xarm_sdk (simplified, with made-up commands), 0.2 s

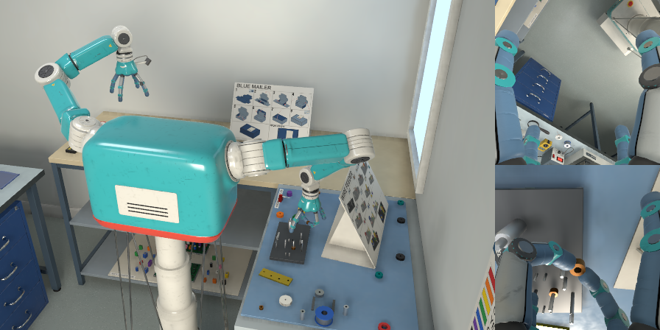R 307 -422 71, -1 0 -100, -69 -72 0, 9, tips 0 -11 110, 76 0 122, 0 11 110, -76 0 122. L 416 308 486, 0 0 -100, 0 -100 0, 126, tips 0 73 123, 73 0 123, 0 -73 123, -73 0 123. Base. Camera -1201 -575 1175, 84 22 -49, 25 -97 0
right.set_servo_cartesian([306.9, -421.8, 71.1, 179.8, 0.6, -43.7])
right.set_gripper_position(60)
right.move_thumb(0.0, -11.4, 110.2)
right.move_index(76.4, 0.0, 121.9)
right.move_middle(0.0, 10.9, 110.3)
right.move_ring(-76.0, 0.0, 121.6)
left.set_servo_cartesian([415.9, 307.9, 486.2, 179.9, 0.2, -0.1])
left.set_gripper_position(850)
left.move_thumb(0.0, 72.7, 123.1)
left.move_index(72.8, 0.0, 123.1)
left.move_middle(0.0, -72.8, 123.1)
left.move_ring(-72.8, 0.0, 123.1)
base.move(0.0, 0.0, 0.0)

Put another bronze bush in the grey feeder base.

right.set_servo_cartesian([265.4, -412.5, 82.4, 179.9, 0.5, -45.3])
right.set_gripper_position(0)
right.move_thumb(0.0, -6.2, 106.3)
right.move_index(76.9, 0.0, 121.2)
right.move_middle(0.0, 1.3, 103.7)
right.move_ring(-74.9, 0.0, 121.9)
left.set_servo_cartesian([416.2, 308.1, 486.0, 179.9, 0.1, -0.1])
